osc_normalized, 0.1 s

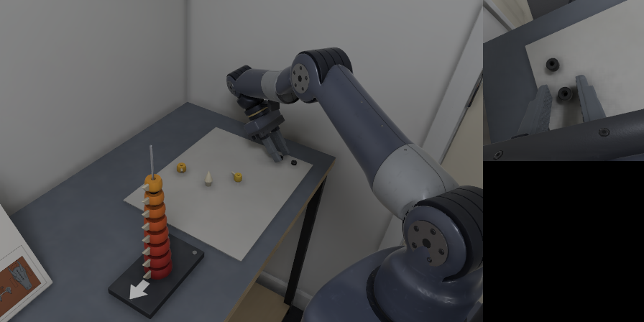R 571 -142 17, -63 -21 -75, -31 95 -2, 32. Base. Camera -69 516 661, 62 -51 -60, -58 -81 8

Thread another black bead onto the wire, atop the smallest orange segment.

[-0.001, -0.002, -0.005, -0.001, 0.004, 0.000, 1.00, 0.000, 0.000, 0.000]
